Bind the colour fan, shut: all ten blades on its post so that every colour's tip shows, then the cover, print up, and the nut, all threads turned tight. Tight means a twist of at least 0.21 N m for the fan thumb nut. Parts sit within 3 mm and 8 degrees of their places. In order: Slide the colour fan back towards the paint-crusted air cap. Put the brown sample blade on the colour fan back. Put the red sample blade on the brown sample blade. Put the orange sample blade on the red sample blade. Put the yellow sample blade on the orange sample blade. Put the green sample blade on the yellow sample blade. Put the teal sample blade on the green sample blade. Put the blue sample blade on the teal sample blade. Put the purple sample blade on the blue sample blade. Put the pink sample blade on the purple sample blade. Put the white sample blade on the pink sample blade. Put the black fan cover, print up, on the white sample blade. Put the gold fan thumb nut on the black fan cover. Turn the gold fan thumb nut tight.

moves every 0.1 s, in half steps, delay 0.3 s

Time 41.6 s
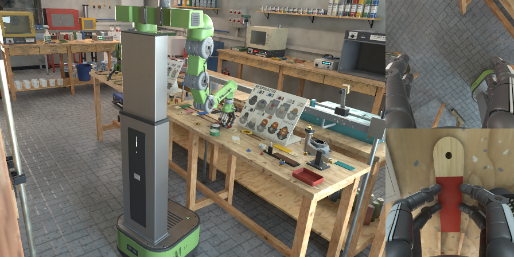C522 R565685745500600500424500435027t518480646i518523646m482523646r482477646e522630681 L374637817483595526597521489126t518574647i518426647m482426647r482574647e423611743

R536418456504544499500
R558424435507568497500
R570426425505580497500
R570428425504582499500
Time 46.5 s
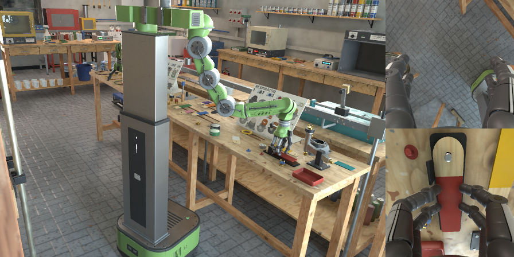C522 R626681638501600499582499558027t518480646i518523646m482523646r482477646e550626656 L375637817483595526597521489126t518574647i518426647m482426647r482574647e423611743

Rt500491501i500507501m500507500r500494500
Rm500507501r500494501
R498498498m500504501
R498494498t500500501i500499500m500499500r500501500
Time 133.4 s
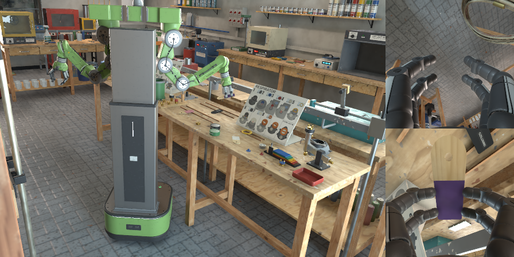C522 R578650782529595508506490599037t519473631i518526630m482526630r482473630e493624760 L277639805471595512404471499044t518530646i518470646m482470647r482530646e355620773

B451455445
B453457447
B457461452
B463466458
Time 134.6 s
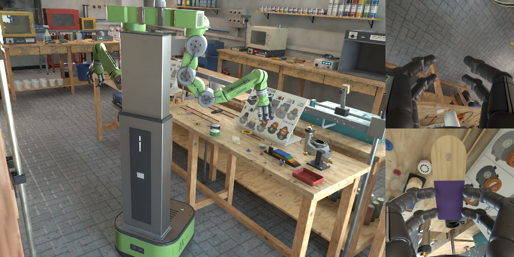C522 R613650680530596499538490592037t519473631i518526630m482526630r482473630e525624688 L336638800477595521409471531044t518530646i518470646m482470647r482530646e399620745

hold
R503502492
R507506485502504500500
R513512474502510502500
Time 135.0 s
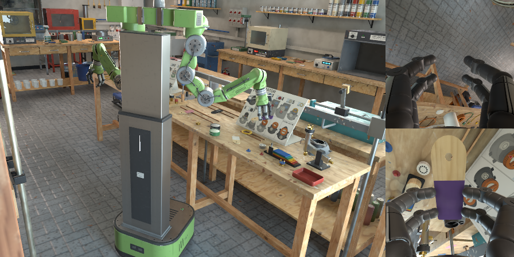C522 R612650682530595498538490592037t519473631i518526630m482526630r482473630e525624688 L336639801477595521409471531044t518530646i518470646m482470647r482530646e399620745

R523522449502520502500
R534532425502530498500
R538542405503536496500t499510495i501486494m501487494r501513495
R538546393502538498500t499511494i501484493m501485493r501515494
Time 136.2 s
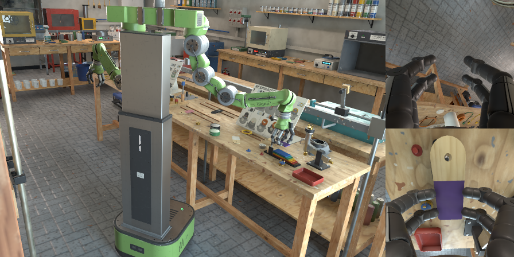C522 R627672636501600499581499558037t517473631i518526630m482526631r482474630e556613668 L336639800477595521409471531044t518530646i518470646m482470647r482530646e399620745

Rt501510495i501487494m501487494r501511496
Rm501487494r501511496
hold
hold
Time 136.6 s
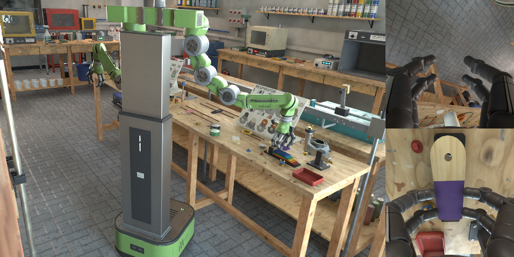C522 R626674636502600499581499558037t518473631i518526630m482526631r482474631e555614668 L336639801477595521409471531044t518530646i518470646m482470647r482530646e399620745

R498488500
R492476497
R466476484496500491500
R438484472493500484500
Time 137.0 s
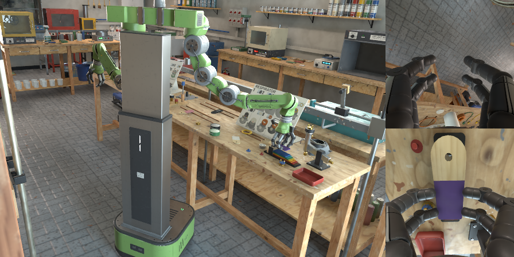C522 R627673636502600499581499558037t518473630i518526630m482526631r482474631e555614668 L336639801477595521409471531044t518530646i518470646m482470647r482530646e399620745

R423490468495502493500i501486494m501486494r501512495
R423494468503502507500t500511494i501484493m501484493r501514494
R442498473506500513500t500513493i501482492m501483492r501516493
R464502483506500513500i501481491m501482491r501517493
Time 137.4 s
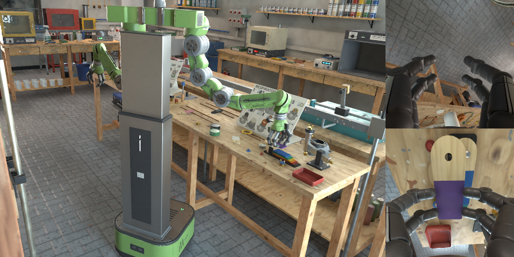C522 R616669631508600495581496558037t518473630i518526630m482526631r482474631e544619670 L336639801477595521409471531044t518530646i518470646m482470647r482530646e399620745

R485502493504500511500
R496500497t500510495i501486494m501487494r501511496
Ri501487495
hold
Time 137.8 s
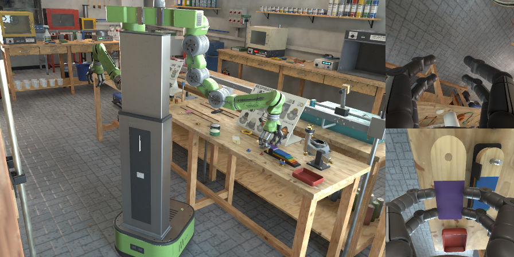C522 R608669627501600499581500558037t518473630i518526630m482526631r482474631e542618668 L336639801477595521409471531044t518530646i518470646m482470647r482530646e399620745

hold
hold
hold
R498500502
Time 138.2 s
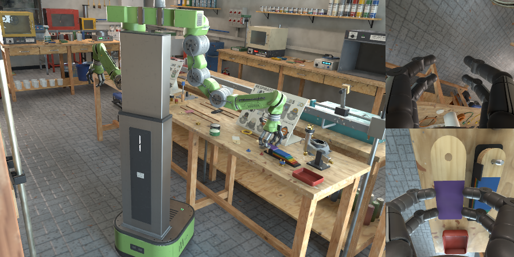C522 R608669627500600499582501558037t518473630i518526630m482526631r482474631e543618667 L336639801477595521409471531044t518530646i518470646m482470647r482530646e399620745

hold
hold
hold
R509498504
R523500510
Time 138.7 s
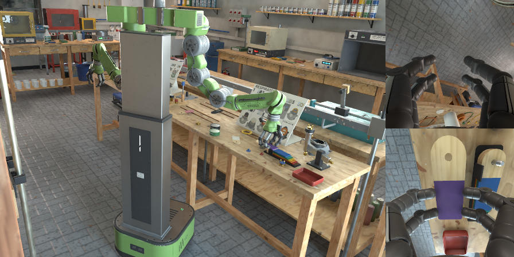C522 R607669628500600499582501558037t518473630i518526630m482526631r482474631e543618668 L336639801477595521409471531044t518530646i518470646m482470647r482530646e399620745

R545500522
R563502532498500498500
R569504535i501486494m501486494r501512496
R561508531t500511494i500484493m500484493r501514494
R543512522t500513494i500482492m500482492r500516494
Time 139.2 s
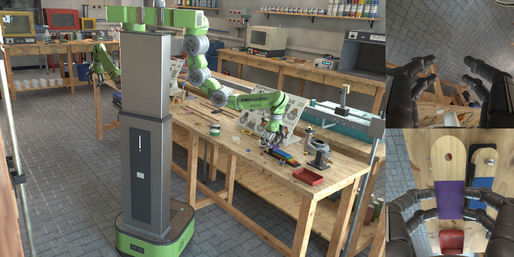C522 R614669631500600499582501558037t518473630i518526630m482526631r482474631e549616668 L336639801477595521409471531044t518530646i518470646m482470647r482530646e399620745

R522516512500502498500t500513493i500481491m500482491r500517493
R507510507
R500502502t500512494i500484493m500484493r500514494
Rt501510495i500487495m500487495r500511496
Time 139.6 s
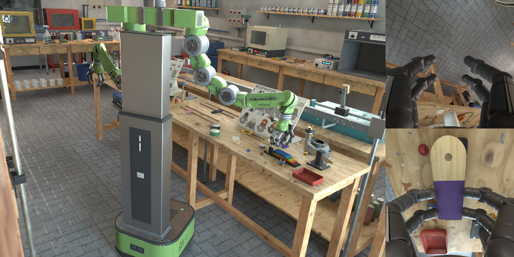C522 R626672636500600498582501558037t518473631i518526630m482526631r482474631e556613668 L336639801477595521409471531044t518530646i518470646m482470647r482530646e399620745

hold
R498500500m500487494
R498504500
R498512498
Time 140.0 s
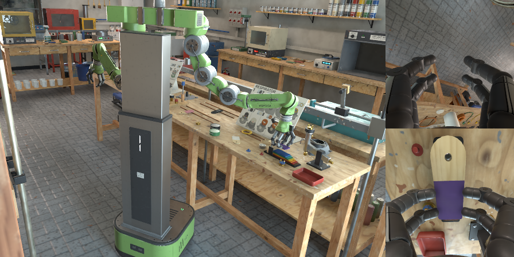C522 R626673637500600499582500557037t518473630i518526631m482526631r482474631e556614668 L336639801477595521409471531044t518530646i518470646m482470647r482530646e399620745

R498520498
R498524500
R498526502
R498526500t499507496i500490496m500490496r500508497
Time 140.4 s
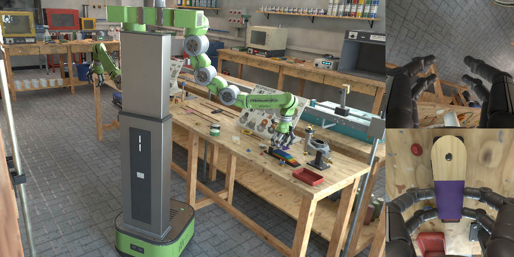C522 R626675637501600499582500557037t519473630i518526631m482526631r482474631e556614668 L336639801477595521409471531044t518530646i518470646m482470647r482530646e399620745

R498520500t500503499i500496499m500497499r500503499
Rt500499501i500500499m500509504r500493503
Rt500498501i500501500m500510504r500491503
Rt500497500i500503500m500508502r500492502
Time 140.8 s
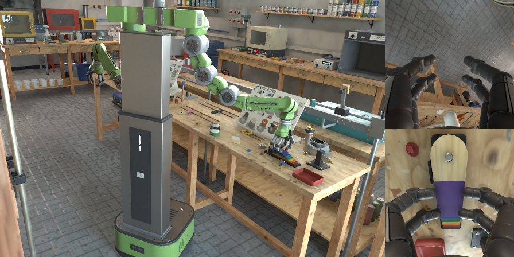C522 R626680637500600499582500557037t519473630i518527631m482517627r482481628e556615668 L336639801477595521409471531044t518530646i518470646m482470647r482530646e399620745

Rt500497500m500506501r500494501
Rt500495502i500506502m500508502r500492502
Ri500505501m500505501r500494501
Rt500498501
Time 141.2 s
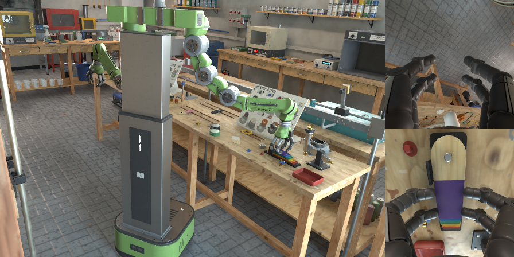C522 R626681637501600499582500557041t519471630i518528631m482527631r482473631e555615668 L336639801477595521409471531044t518530646i518470646m482470647r482530646e399620745

Rr500499500
hold
hold
R498482500t500499501i500500501m500501501
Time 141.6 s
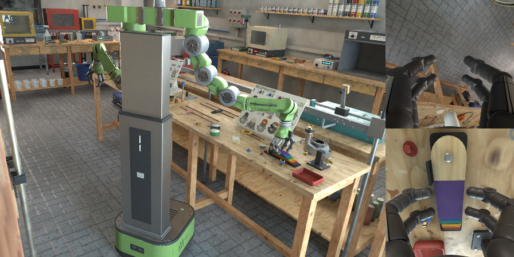C522 R626681637501600499582500557050t519467632i518533632m482533632r482467632e555615668 L336639801477595521409471531044t518530646i518470646m482470647r482530646e399620745

R497462506500498498500
R489444528497496491500
R477440557495492483500
R468454588491488472500
R462472611490486464500
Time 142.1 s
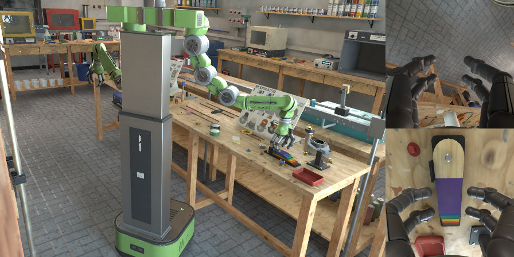C522 R626674639504600498581498558051t519467633i518533633m482534633r482467632e553616670 L336639800477595521409471531044t518530646i518470646m482470647r482530646e399620745

R460482621493484470500
R462484621500482480500
R464484618503480492500
R465484616504478503500
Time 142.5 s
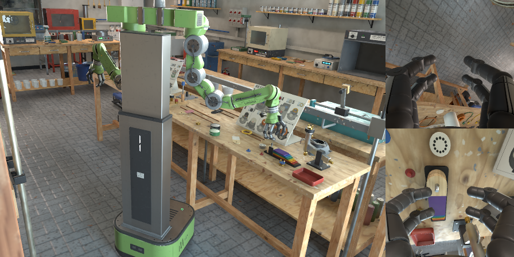C522 R619666660526596493573485567051t519467633i518533633m482534633r482467632e531627683 L336639801477595521409471531044t518530646i518470646m482470647r482530646e399620745

R463482613505478519500
R457482612504478531500
R455478614504478531500
R451478613502476525500
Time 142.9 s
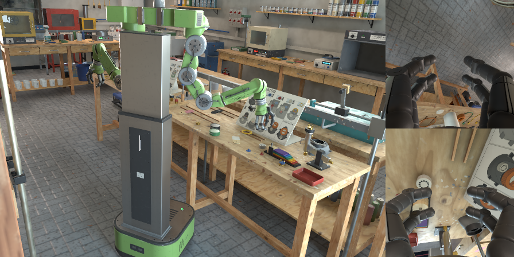C522 R611662685525597498563485576051t519467633i518533633m482534633r482467632e523628689 L336639801477595521409471531044t518530646i518470646m482470647r482530646e399620745

R453478615501474518500
R455478616502474511500
R455478616503474507500
R453480613502474502500
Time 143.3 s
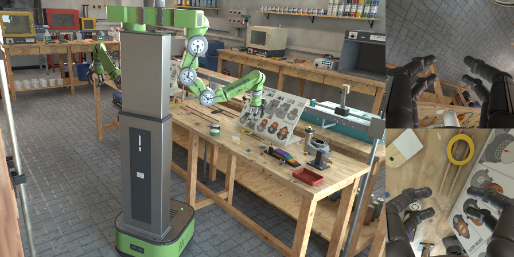C522 R601658709508600501550495586051t519467633i518533633m482534633r482467632e526623693 L336639801477595521409471531044t518530646i518470646m482470647r482530646e399620745

R449482611502474502500
R442488609502474502500
R432498606504474503500
R425506600504474501500
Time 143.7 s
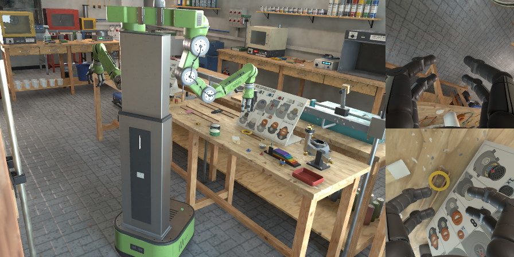C522 R591654733506600502534496594051t519467633i518533633m482534633r482467632e525620699 L336639801477595521409471531044t518530646i518470646m482470647r482530646e399620745

R418514591502474500500
R413520586502474502500
R406524581504474503500
R401526574504474503500
